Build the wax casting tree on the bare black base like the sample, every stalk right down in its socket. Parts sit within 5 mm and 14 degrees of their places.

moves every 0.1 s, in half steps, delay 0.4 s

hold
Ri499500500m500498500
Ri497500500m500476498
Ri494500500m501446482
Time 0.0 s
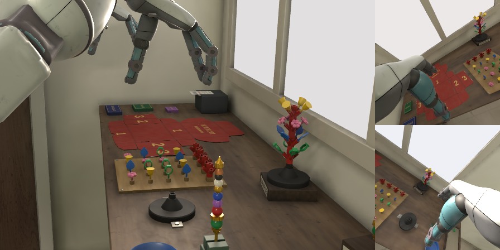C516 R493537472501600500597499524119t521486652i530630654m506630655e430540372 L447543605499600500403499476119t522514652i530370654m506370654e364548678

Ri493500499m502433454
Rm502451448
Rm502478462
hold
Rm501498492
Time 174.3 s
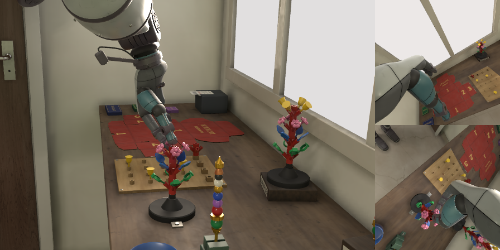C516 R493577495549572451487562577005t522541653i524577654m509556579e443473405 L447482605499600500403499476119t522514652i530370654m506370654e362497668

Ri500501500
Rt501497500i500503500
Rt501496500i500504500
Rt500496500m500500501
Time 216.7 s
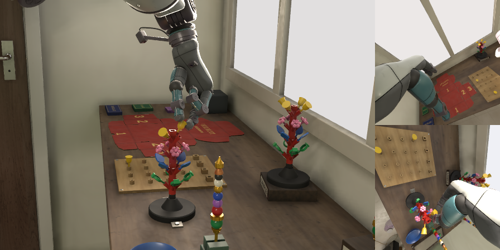C516 R501565496487568427567560544006t521540653i524575655m509556579e450460430 L447482605499600500403499476119t522514652i530370654m506370654e362497668

Rt500493500i499507500m500498504
Rt500494500m500497506
Rt501497500m500500507
Rm500500505
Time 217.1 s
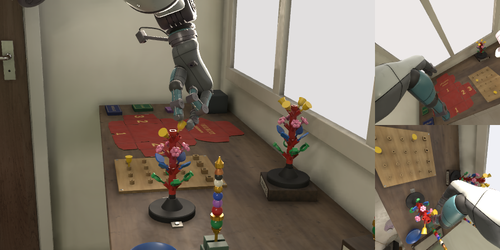C516 R501565496487568428567560544008t521538653i524576655m509556579e450460430 L447482605499600500403499476119t522514652i530370654m506370654e362497668

hold
R502496502m500500503
R506488506m500500503
R505482518502502498500
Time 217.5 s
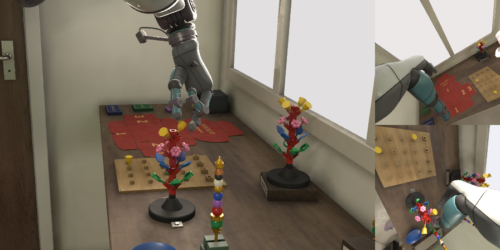C516 R501565496487568428567560544016t521532653i523583655m509554585e450460430 L447482605499600500403499476119t522514652i530370654m506370654e362497668

R498484532506506494500m500500503
R483494545511510491500m500500503e501492514
R466512556515514485500e501498512
R451528563519516481500m500501502e503506512
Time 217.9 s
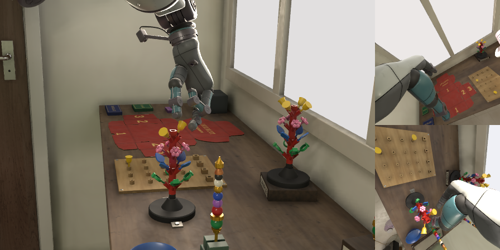C516 R502563497487568428567560544016t522532653i523583655m509554589e450459431 L447482605499600500403499476119t522514652i530370654m506370654e362497668

R443540562522518480500
R443542562520518479500
R443540560520520479500
R441542560520520477500
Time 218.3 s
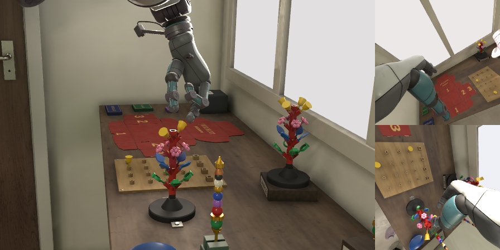C516 R497564508487575435575550543016t522532653i523583655m509554592e451459434 L447482605500600500403499476119t522514652i530370654m506370654e362496668

R442546558518518475500
R441546560516518475500
R442548558516520475500
R444550558516520475500
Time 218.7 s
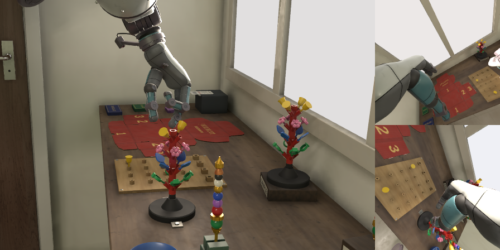C516 R486573521491585448587532538016t522532653i523583655m509554593e452464438 L447482605499600500403499476119t522514652i530370654m506370654e362497668

R446554556514518475500
R450556550512516475500
R457556541510516479500
R470554528507512482500
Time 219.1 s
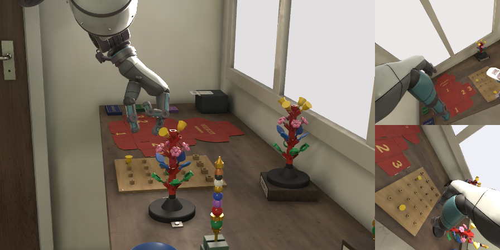C516 R474583534501592460595511528016t522532653i523583655m509555593e455472450 L447482605499600500403499476119t522514652i530370654m506370654e362497668

R487550513505506490500
R498542504
R502532498
R500520500
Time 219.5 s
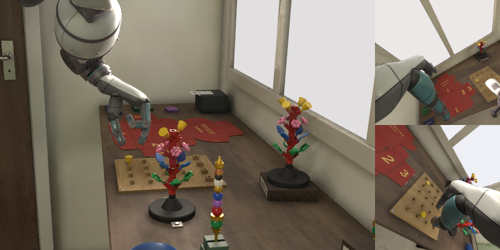C516 R464594544512594467598494516016t522532653i523583655m509555593e455485463 L447482605499600500403499476119t522514652i530370654m506370654e362497668

hold
hold
hold
hold
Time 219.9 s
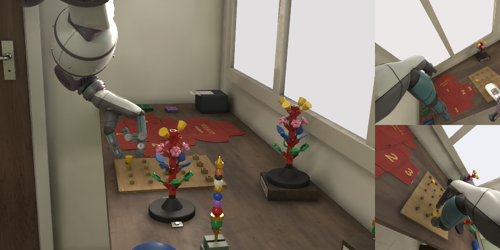C516 R464602545514594468598491514016t522532653i523583655m509555593e455490465 L447482605499600500403499476119t522514652i530370654m506370654e362497668

Rt500503500i501495500
Rt500505500i501493500
hold
Rt499504500i500493500
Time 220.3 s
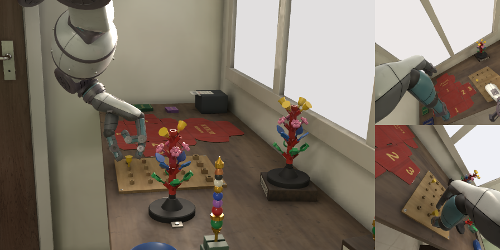C516 R463603545514594468598491515016t522532653i523583655m509555593e455490466 L447482605499600500403499476119t522514652i530370654m506370654e362497668

Rt499504500i500494500
Rt500504500i501493500
Rt501503499i501495498m500500499
Rt501507498i501492497m500500496
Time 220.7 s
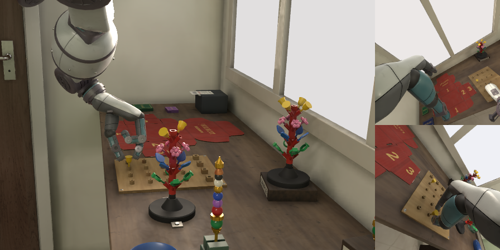C516 R464603545514594468598491515008t522537653i524576655m509555593e455490466 L447482605499600500403499476119t522514652i530370654m506370654e362497668

Rt501512496i502488495
Ri502490496m500500496
R500496500t502513497i502489497m500500496
R500486500t502513497m500500496
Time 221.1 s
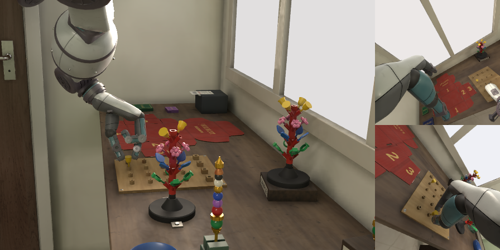C516 R464603545514594468598491515007t521537653i524573655m509555592e455490466 L447482605499600500403499476119t522514652i530370654m506370654e362497668

R502470498500502502500m500500496
R502452498500506506500
R511440489499512510500m500500496
R524432470497516514500
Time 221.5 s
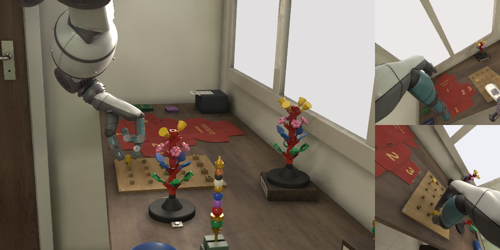C516 R464602545514594468598491515005t521538653i524573655m509555586e455489465 L447482605499600500403499476119t522514652i530370654m506370654e362497668

R538432447497520518500m500500496
R549434435499522520500
R554438428498522522500m500501497
R556440426498522522500
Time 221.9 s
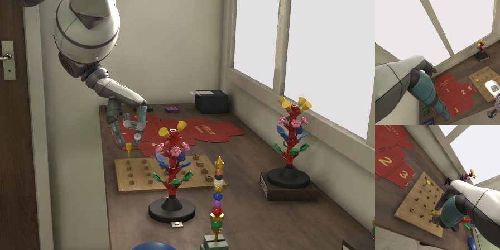C516 R466590542505594467600497508005t521538653i524573655m509555582e455482460 L447482605500600500403499476119t522514652i530370654m506370654e362497668

R556442424500522522500
R556446424500522522500
R556446422503522520500
R556448422503522520500
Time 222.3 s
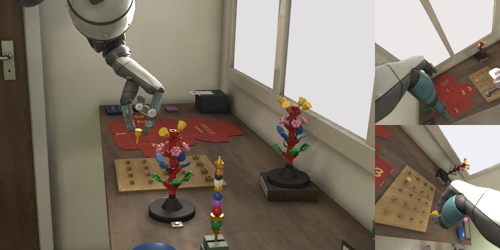C516 R475577528486593467599512492006t521538653i524573655m509556579e454473443 L447482605500600500403499476119t522514652i530370654m506370654e362497668

R556450420504522520500
R556450420504522520500e482484447
R558452418504522520500t503512497e483486453
R558454418504522520500e485492459
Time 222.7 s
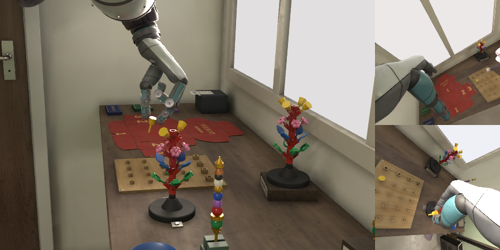C516 R486566512467590472593527477006t521538653i524573655m509556578e451469427 L447482605500600500403500476119t522514652i530370654m506370654e362497668

R556460416506522521500e487498463
R556464418507522519500
R550484425507520517500
R536516447507518515500
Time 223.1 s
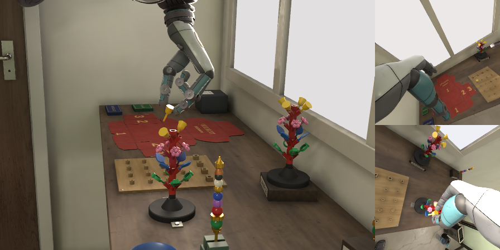C516 R497555495450585482583542464006t522538653i524573655m509556578e447467417 L447482605499600500403499476119t522514652i530370654m506370654e362497668

R522538470505514510500
R509546489503510508500
R498540500504508506500
R492530503
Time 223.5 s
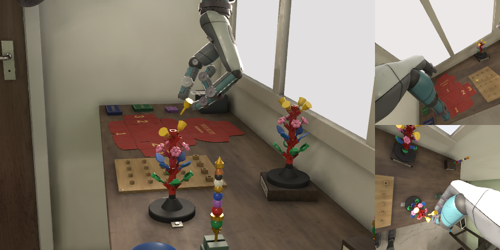C516 R507552480438578495571554455006t522538653i524573655m509556578e445469412 L447482605500600500403500476119t522514652i530370654m506370654e362497668

R492516503
R496506502
hold
hold
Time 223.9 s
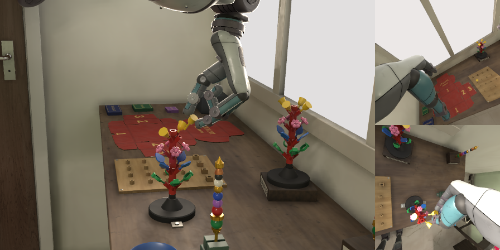C516 R507560479434575501565559452006t522538653i524573655m509556578e446474412 L447482605499600500403499476119t522514652i530370654m506370654e362497668

hold
R500502502
R498504504
R496506506498500502500
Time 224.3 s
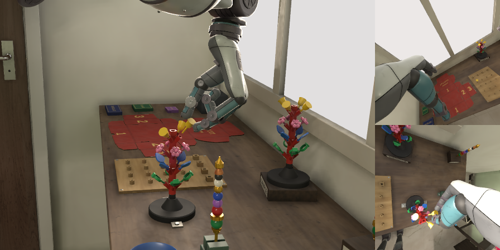C516 R507561480434575501566558452006t522538653i524573655m509556578e446475412 L447482605500600500403499476119t522514652i530370654m506370654e362497668

R496508506
R496508506
R496506504
R496504502
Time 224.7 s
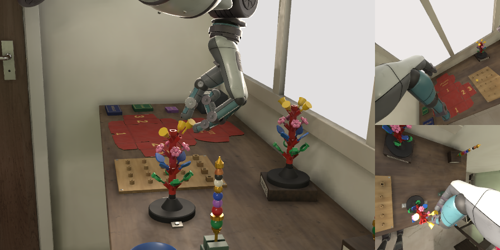C516 R506561480434575501565558452006t522538653i524573655m509556578e446475413 L447482605499600500403499476119t522514652i530370654m506370654e362497668

R496504502
R496506502t503513497
R498506502
R498508502
